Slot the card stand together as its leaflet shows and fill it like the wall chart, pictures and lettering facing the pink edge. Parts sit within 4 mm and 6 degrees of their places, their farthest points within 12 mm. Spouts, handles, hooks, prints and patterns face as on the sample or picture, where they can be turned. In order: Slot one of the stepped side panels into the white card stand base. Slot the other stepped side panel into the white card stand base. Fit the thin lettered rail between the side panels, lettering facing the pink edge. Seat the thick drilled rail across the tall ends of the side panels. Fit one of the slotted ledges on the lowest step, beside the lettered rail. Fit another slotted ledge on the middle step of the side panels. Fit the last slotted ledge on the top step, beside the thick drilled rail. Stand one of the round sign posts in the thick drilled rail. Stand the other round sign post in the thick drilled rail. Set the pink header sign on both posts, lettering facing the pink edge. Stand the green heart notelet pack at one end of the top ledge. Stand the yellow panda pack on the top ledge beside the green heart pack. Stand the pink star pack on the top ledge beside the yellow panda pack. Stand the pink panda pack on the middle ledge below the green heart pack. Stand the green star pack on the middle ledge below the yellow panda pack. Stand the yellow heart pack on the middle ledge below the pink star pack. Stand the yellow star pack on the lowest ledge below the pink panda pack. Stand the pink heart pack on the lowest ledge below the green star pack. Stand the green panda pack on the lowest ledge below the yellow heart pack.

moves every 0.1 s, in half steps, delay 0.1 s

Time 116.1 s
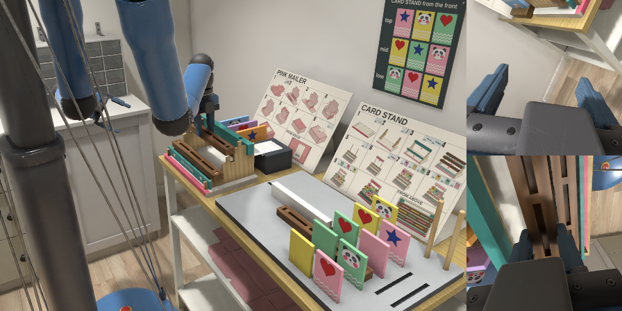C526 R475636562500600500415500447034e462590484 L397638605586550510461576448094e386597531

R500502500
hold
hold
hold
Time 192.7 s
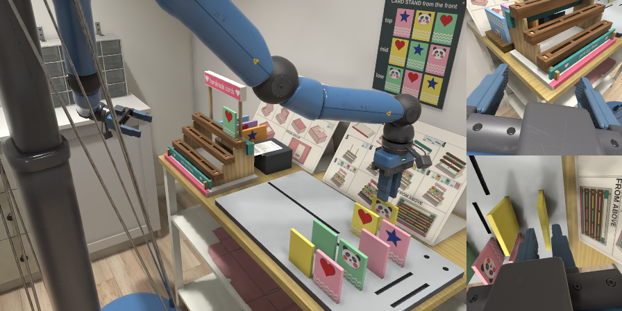C526 R597639464500600500585500552022e521558451 L420640591595525482477519405094e390580540

hold
hold
R500510500
R500518500
R500520500
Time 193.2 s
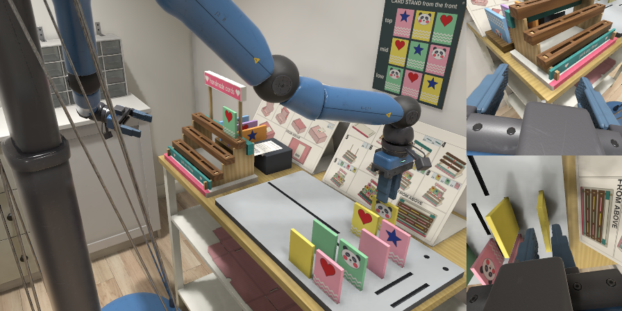C526 R596641464499600500585501552022e522557451 L420640591595525482477519405094e390580540

R500518500
R500510500
hold
hold
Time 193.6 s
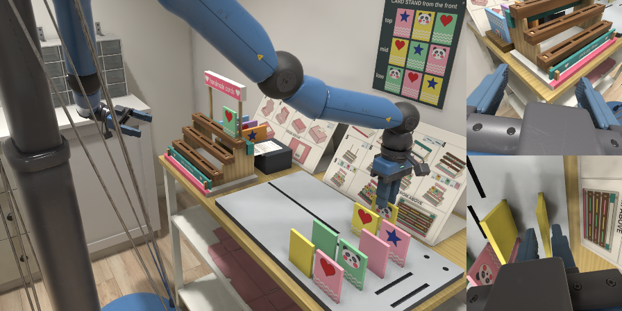C526 R597644464499600500585501552022e524556451 L420640591595525482477519405094e390580540

R500500500500502500485
hold
hold
hold
hold
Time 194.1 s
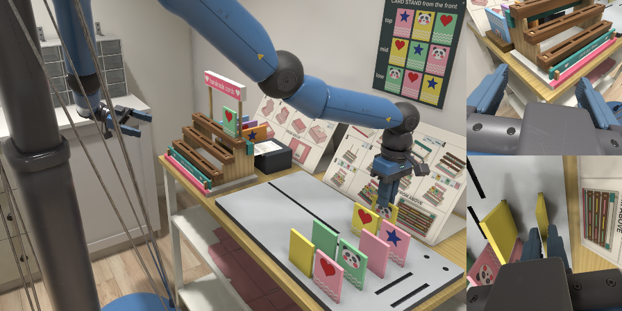C526 R597644465499600500586501551012e524555451 L420640591595525482477519405094e390580540

hold
R499496497500500500497
R501488498
R500476500
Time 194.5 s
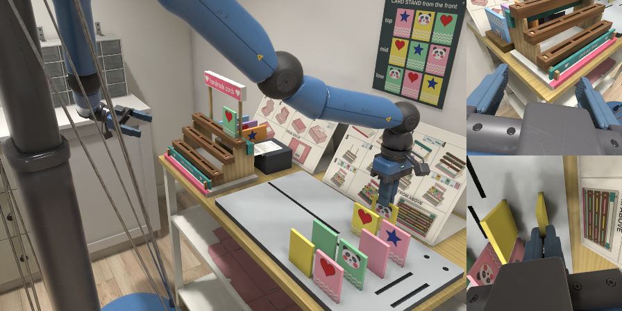C526 R597643464499600500586501551007e524556451 L420640591595525482477519405094e390580540

R497462503
R489452507
R466448517
R440452531
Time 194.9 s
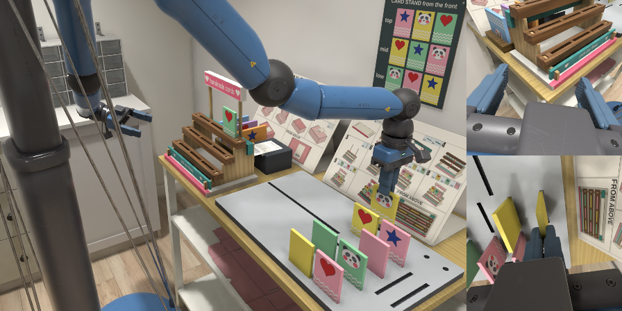C526 R595634466500600500586500551007e519560451 L420640591595525482477519405094e390580540

R421460541
R411468546
R405474548500498500500
R405476548
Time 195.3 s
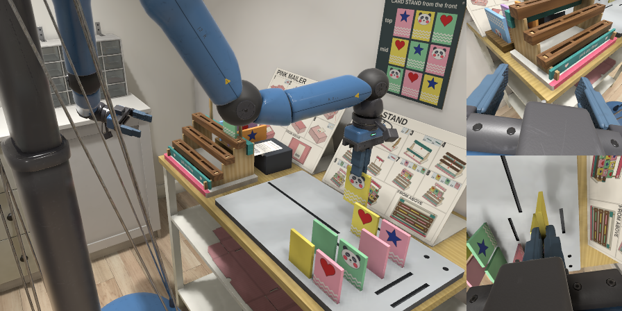C526 R577626475500600500586500552007e503570451 L420640591595525482477519405094e390580540

R405480548
R405482550
R407482551502500501500
R407480551503500499500
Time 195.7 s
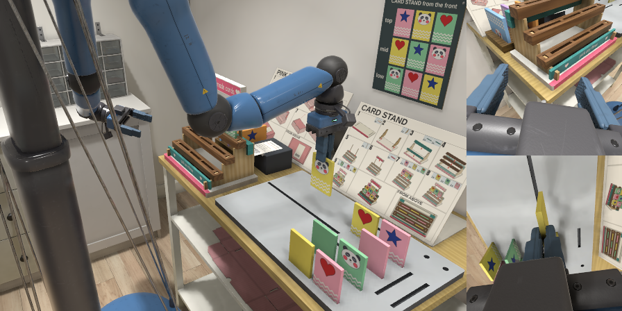C526 R556621485501600500585500552007e487577451 L420640591595525482477519405094e390580540

R407480551503500497500
R406482553504500495500
R408482553506500496500
R408480553508500496500
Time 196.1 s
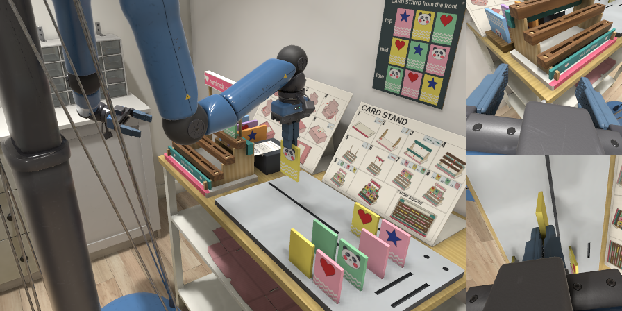C526 R536616497504600502585495552007e474580449 L420640591595525482477519405094e390580540

R409480556508500496500
R410482559508500496500
R410482561509498499500
R411480561508498501500
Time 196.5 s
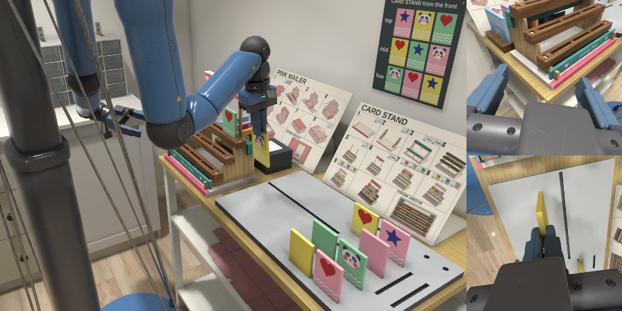C526 R516612509508599508585489552007e466581445 L420640591595525482477519405094e390580540

R413480564508500501500
R414482566508500501500
R417482570508500503500
R419480575508500503500
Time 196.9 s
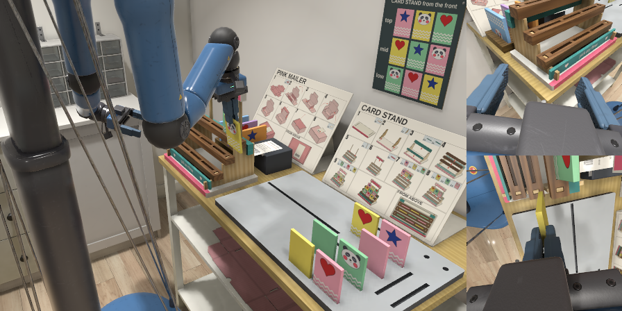C526 R499608521508599513585486551007e464581446 L420640591595525482477519405094e390580540

R423480581505498504500
R430480585505498504500
R445482593503500503500
R463484599499500504500
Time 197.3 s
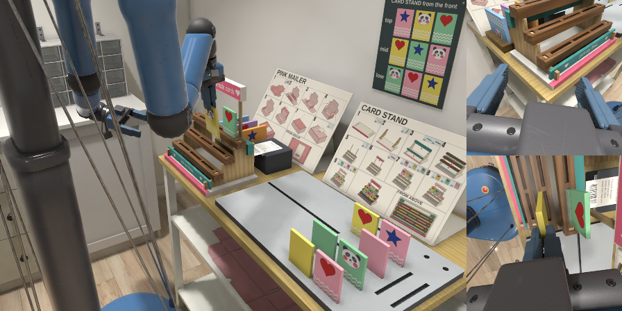C526 R481603541506598517585486551007e465580457 L420640591595525482477519405094e390580540

R491488599497500503500
R517494592493500502500
R531504571489500502500
R536510547484500503500
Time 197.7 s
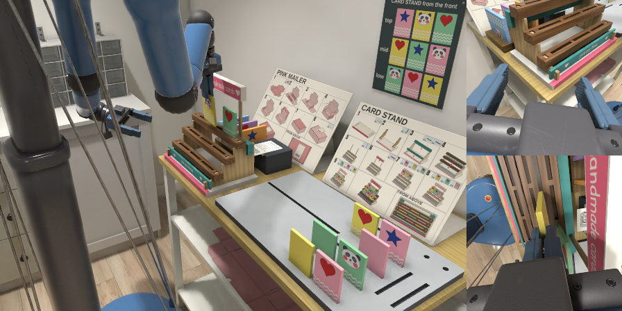C526 R479602559505599513585489551007e466573478 L419640591595525482477519405094e390580540

R526516522484500503500
R512516507489500502500
R504510501
hold
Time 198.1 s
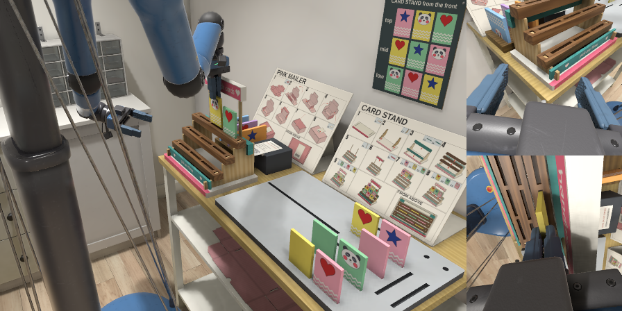C526 R485605566502600502585497552007e470567489 L420640591595525482477519405094e390580540

hold
hold
hold
R500502500
R500504500
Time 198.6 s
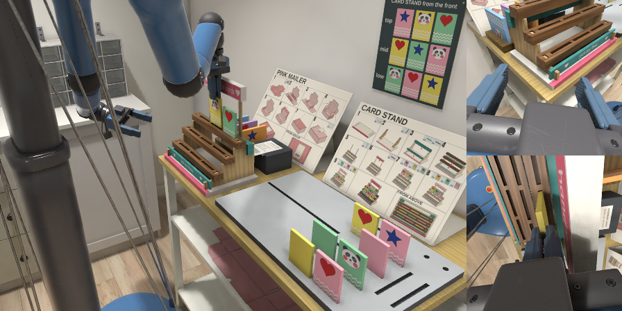C526 R485605566502600502585497552007e470567489 L420640591595525482477519405094e390580540

R500506500
R500506500
R498508499
R498508499
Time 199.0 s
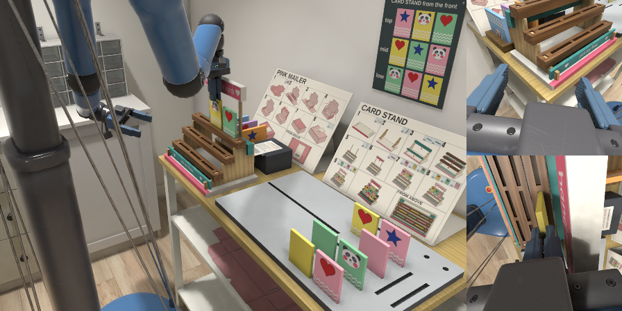C526 R485607566502600502585497552007e470567489 L420640591595525482477519405094e390580540

R500508500
R500508500
R501510498
R501508498
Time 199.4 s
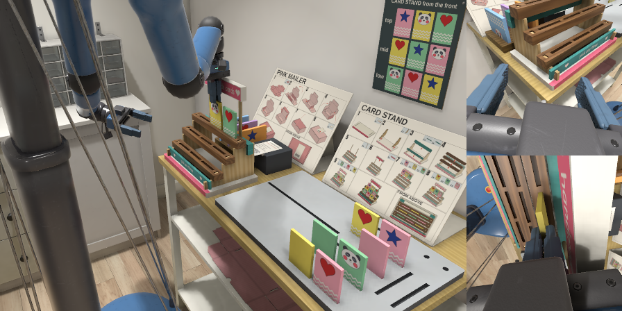C526 R485609566502600502585497552007e470567488 L420640591595525482477519405094e390580540

R500508500
R500508500
hold
hold
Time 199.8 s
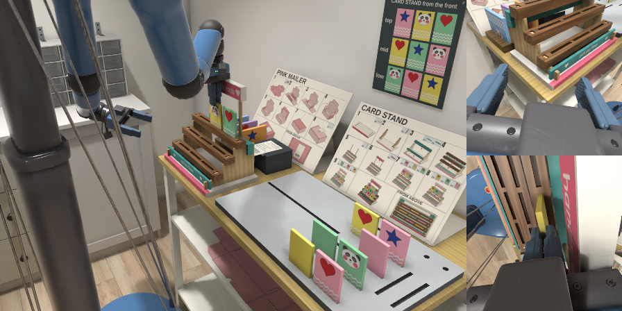C526 R485611566502600502585497552007e470567488 L420640591595525482477519405094e390580540

R500502500500500500508
hold
hold
hold
hold
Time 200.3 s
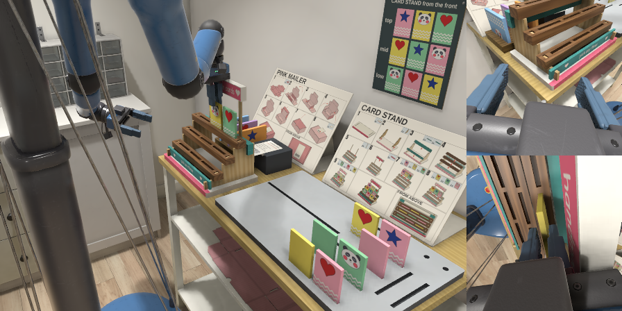C526 R485611566502600502585497552015e470567488 L420640591595525482477519405094e390580540

hold
R501490498
R501476498
R500464496504500500500
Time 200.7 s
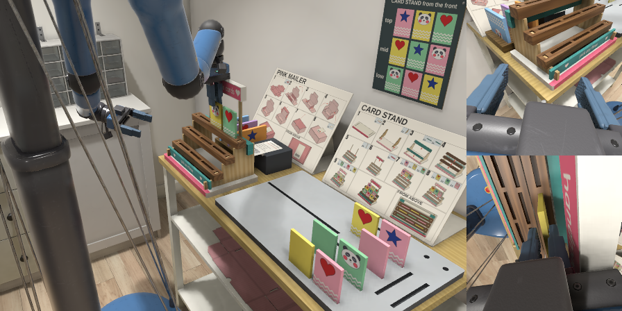C526 R485610566502600502585497552015e470567488 L420640591595525482477519405094e390580540

R500458489513500499500
R504464467518500496500
R512474438517500495500
R524490417510500497504
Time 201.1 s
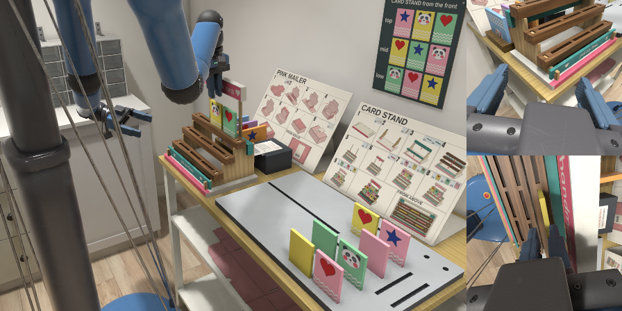C526 R485602563504599510585491552015e469571482 L420640591595525482477519405094e390580540

R538502408503500497500
R549512407499500497507
R556518412499500497500
R561520416497500497500
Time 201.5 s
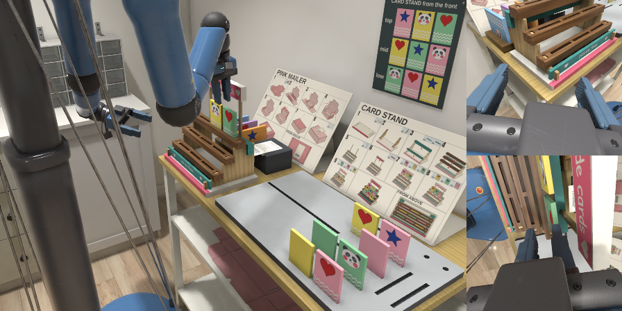C526 R492601546506599515585487551022e469578465 L420639591595525482477519405094e390580540

R564520419
R568522420497500497500
R569522421495500496500
R569520421492502499500
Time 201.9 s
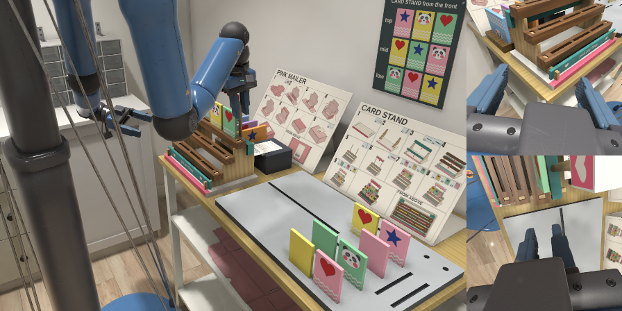C526 R505605527508599514585486551022e468580452 L420640591595525482477519405094e390580540

R571520424491502501500
R572524426491500501500
R574522427493500502500
R574520427493500502500
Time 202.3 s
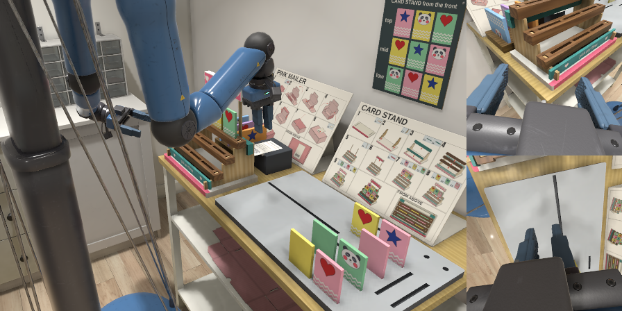C526 R523611508507599508585489552022e468581447 L420640591595525482477519405094e390580540

R574522427492500504500
R574522427492500505500
R576520428492500505500
R576520428494500504500
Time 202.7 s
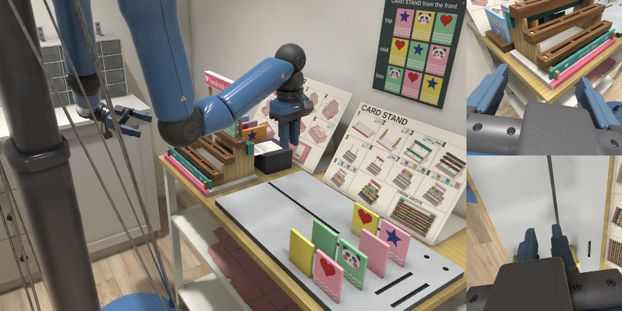C526 R539616491504600504585495552022e473580447 L420640591595525482477519405094e390580540

R576522428496502505500
R576520428
R577520428497500501500
R575520430
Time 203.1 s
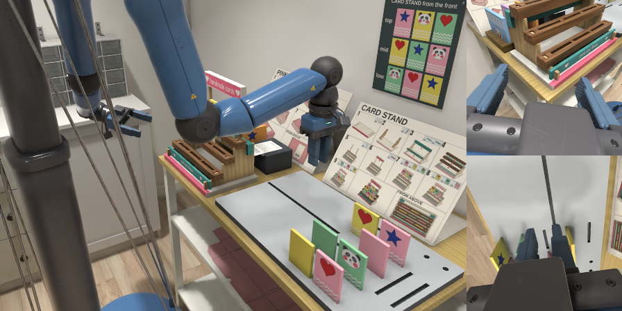C526 R556621475500600501586499552022e482579447 L420640591595525482477519405094e390580540

R575520430
R578520428
R576522428
R574526427
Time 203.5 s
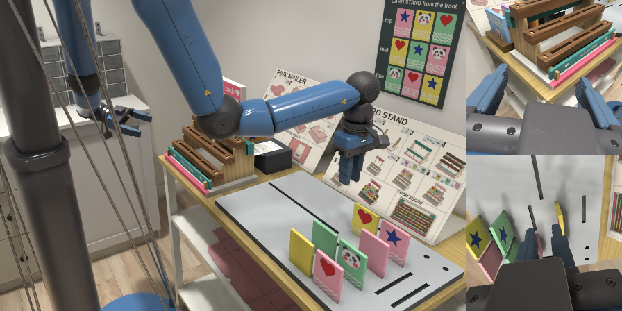C526 R572625459499600500586500552022e494575445 L420640591595525482477519405094e390580540

R571528428
R563532434
R553534443
R539532459
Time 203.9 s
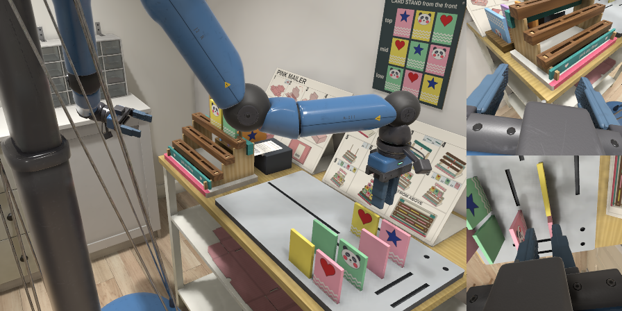C526 R587632443499600500585500552022e508569441 L420640591595525482477519405094e390580540

R521530478
R510522491
hold
hold
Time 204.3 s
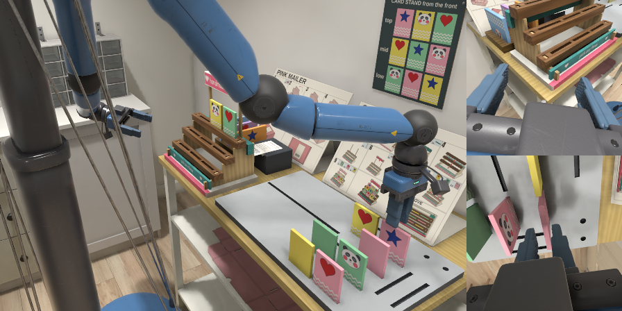C526 R593639437500600500586500552022e515564438 L420640591595525482477519405094e390580540

hold
hold
R500510500
R499520502
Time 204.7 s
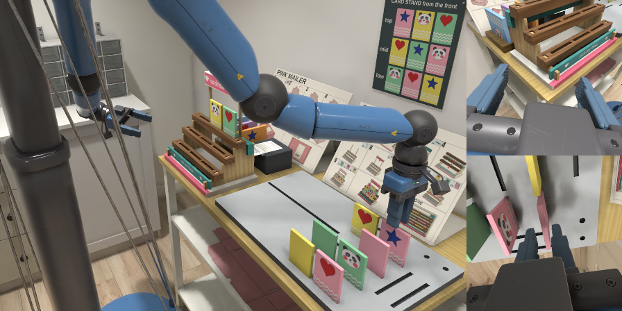C526 R593639437500600500586500552022e515564438 L420640591595525482477519405094e390580540

R499522502
R500518500
R500510500
hold
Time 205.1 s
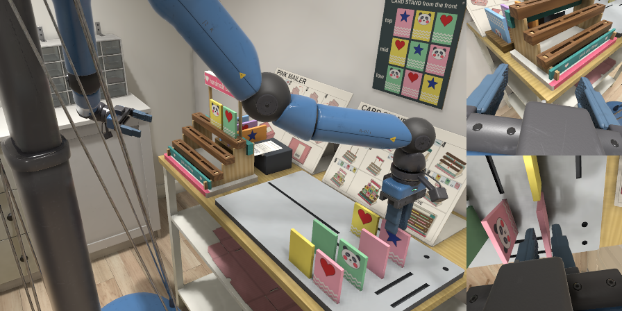C526 R593643437500600500586500552022e516563438 L420640591595525482477519405094e390580540

hold
R500498500500500500485
hold
hold
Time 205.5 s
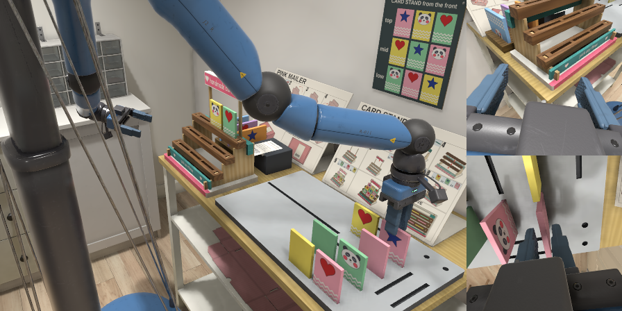C526 R593644437500600500586500552022e516563438 L420640591595525482477519405094e390580540

hold
R500498500
R500488500
R498474499500500500497
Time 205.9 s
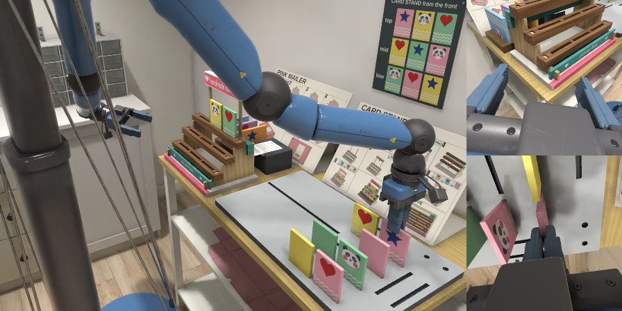C526 R593644437500600500586500552007e516563438 L420640591595525482477519405094e390580540

R498460499
R500444500
R500422500
R499406502
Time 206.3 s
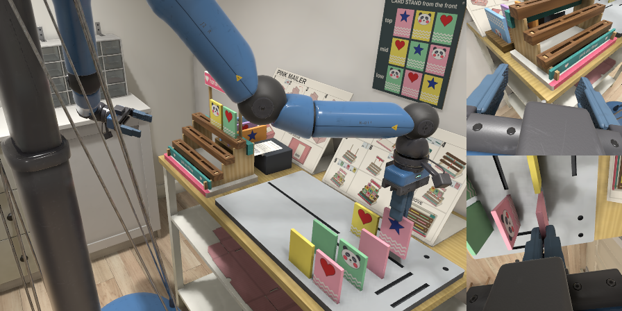C526 R593633437500600500586500552007e514565438 L420640591595525482477519405094e390580540

R490406511
R478416526500500500500
R460432545500500496500
R445450563501500492500
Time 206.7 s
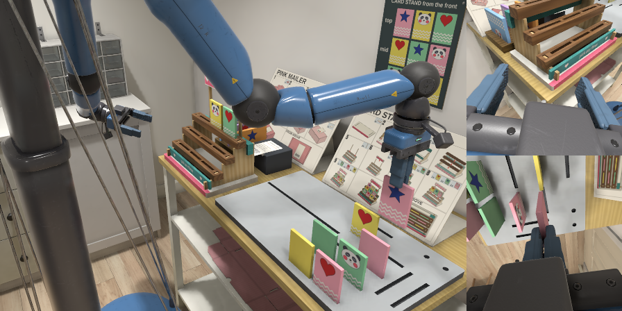C526 R591615440500600500585500552007e511567440 L420640591595525482477519405094e390580540

R433470571502500490500
R427484576502500488500
R424492574504500489500
R422494574505500491500
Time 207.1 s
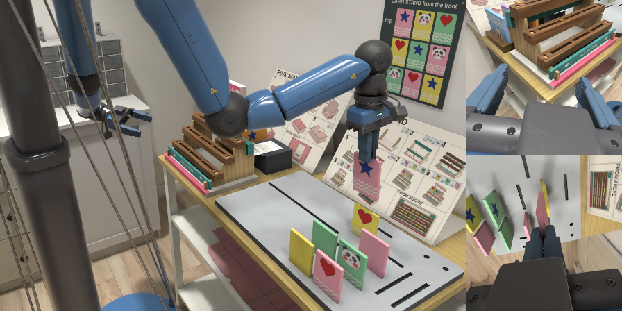C526 R575607457510599501585491552007e497574444 L420640591595525482477519405094e390580540

R422496574507500494500
R423496572506500496500
R421496571506500496500
R418494572507498498500
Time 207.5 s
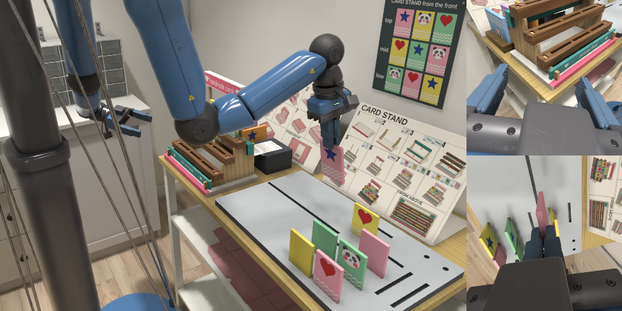C526 R557605473516599505584484551007e481579446 L420640591595525482477519405094e390580540

R417494570506498500500
R417496570506500502500
R419496570508500503500
R419496570508500503500
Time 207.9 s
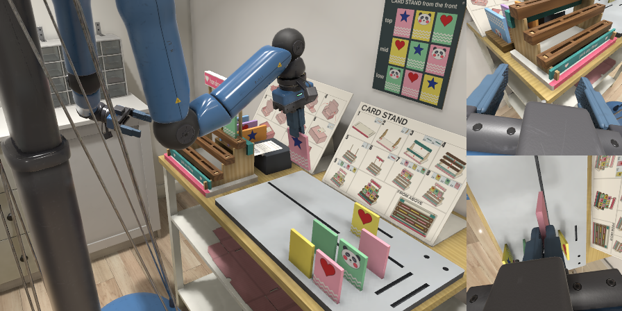C526 R539604488516598509584482551007e470581445 L420640591595525482477519405094e390580540

R416496571508498501500
R418494572510498502500
R418494572509500503500
R418494572507500505500
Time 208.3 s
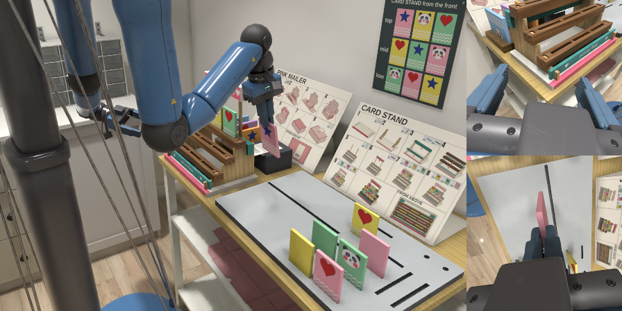C526 R521603504515598515584479550007e464581443 L420640591595525482477519405094e390580540

R418496572506498507500
R418496572506498507500
R419496575504498506500
R420494577504500506500
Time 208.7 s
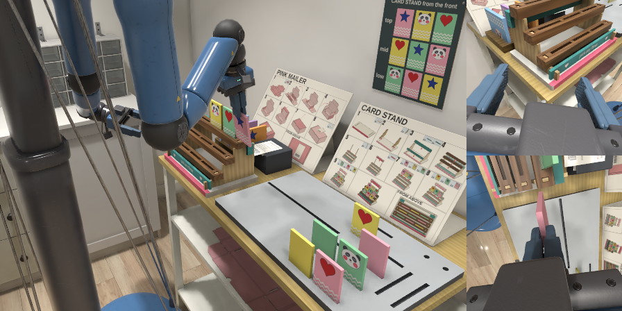C526 R502602520512597519584480550007e464581444 L420640591595525482477519405094e390580540

R420494577504500508500
R422494578502498507500
R425494581502498505500
R428494584502500505500
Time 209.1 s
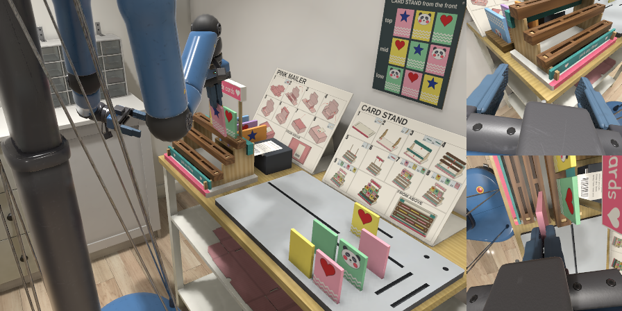C526 R485600536507598521585483551007e465580454 L420640591595525482477519405094e390580540

R434494587498500506500
R439494591496500505500
R448496596494500504500
R460498598492498504500
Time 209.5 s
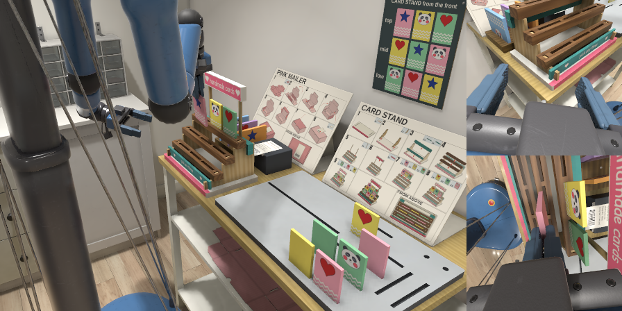C526 R471599556504598518585487551007e464576470 L420640591595525482477519405094e390580540

R482500600486498503500
R503504597482500502500
R523512583485500501500
R534518564487500500500
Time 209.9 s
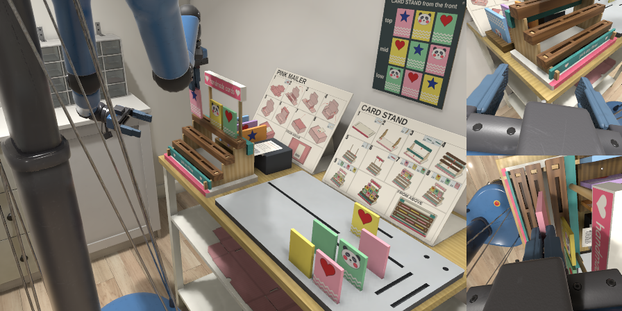C526 R468600577503600507585494552007e463564493 L419640591595525482477519405094e390580540

R530522539491500501500
R519522518
R511514506
hold
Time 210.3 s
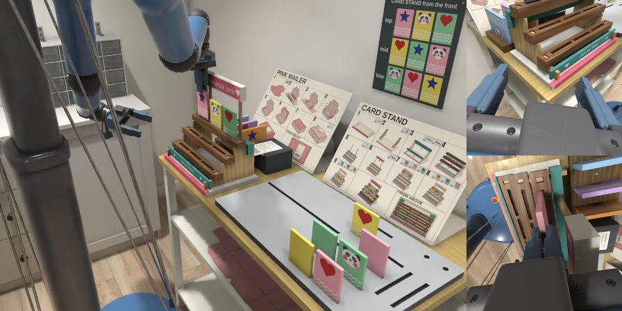C526 R473605584502600501585498553007e466555504 L420640591595525482477519405094e390580540

hold
hold
hold
R500500500
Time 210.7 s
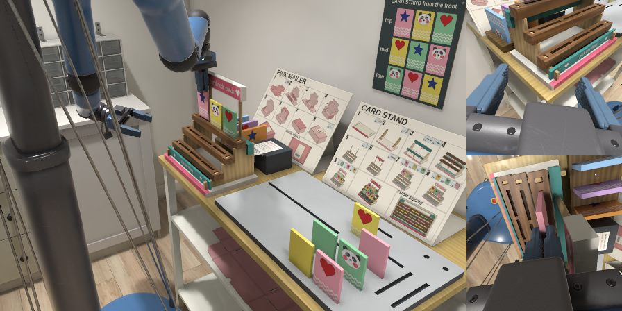C526 R473605584502600502585497553007e466555504 L420640591595525482477519405094e390580540

R500502500
R500506500
R500508500
R500508500
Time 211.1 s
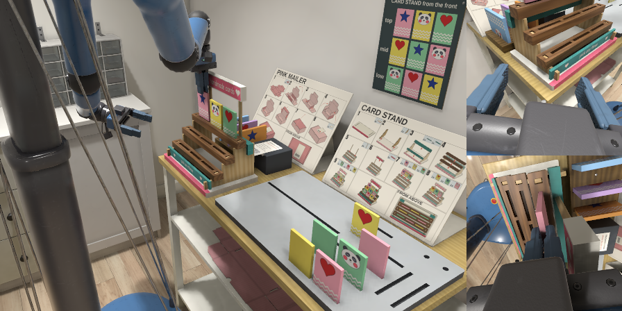C526 R474606585502600502585497553007e466555504 L420640591595525482477519405094e390580540

R499508497
R501512498
R500512500
R499508502
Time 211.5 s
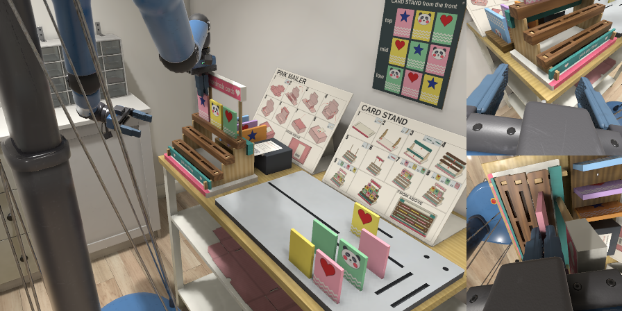C526 R474609584502600502585497553007e466555504 L420640591595525482477519405094e390580540

R500508500
R501508498
R501506498
R500504500
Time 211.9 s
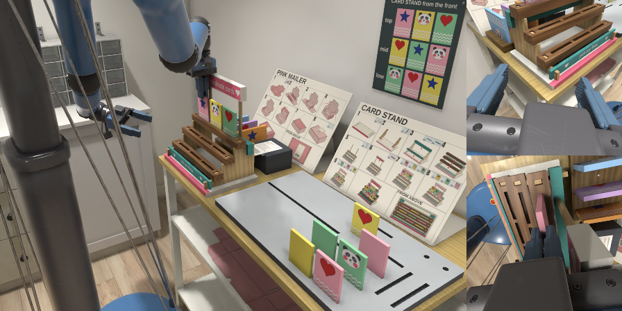C526 R474610584502600502585497553007e466555504 L420640591595525482477519405094e390580540

hold
hold
R500500500
hold
hold
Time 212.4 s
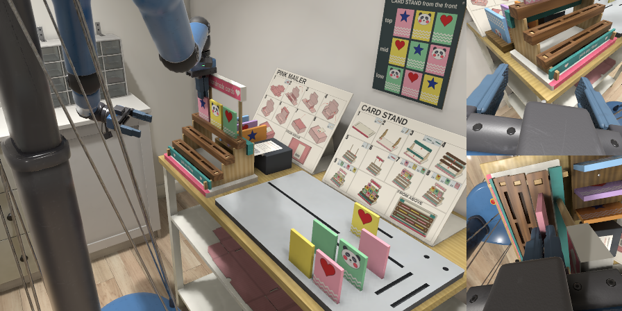C526 R474610584502600502585497553007e466555504 L420640591595525482477519405094e390580540

hold
R500500500500500500508
R500502500
hold
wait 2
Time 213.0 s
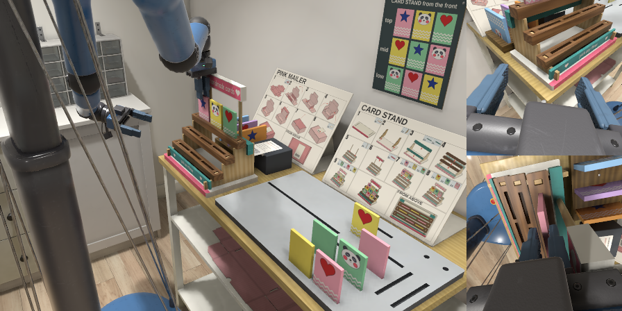C526 R474611584502600501585497553015e466555504 L420640591595525482477519405094e390580540

hold
R498494499
R498478499
R498464493
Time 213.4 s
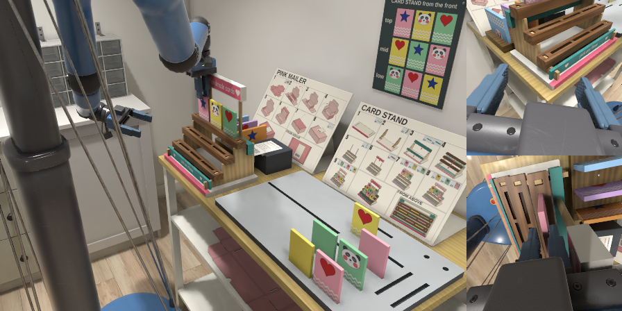C526 R473610584502600501585497553015e466555504 L420640591595525482477519405094e390580540

R491460479502500501500
R486466457504500500500
R490482428506500500500
R503496405509500499505
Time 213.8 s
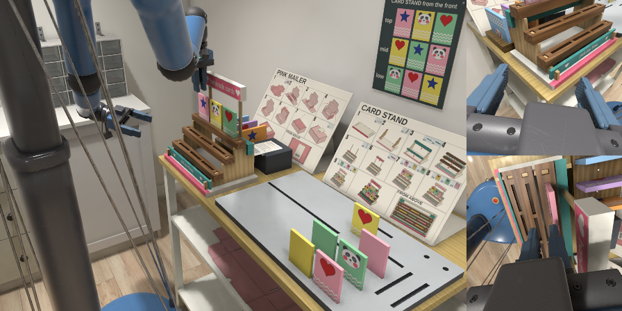C526 R472602580502600504585496553015e465559499 L420640591595525482477519405094e390580540

R523506398509500499500
R537512399509500499507
R547516402505500498500
R552520406
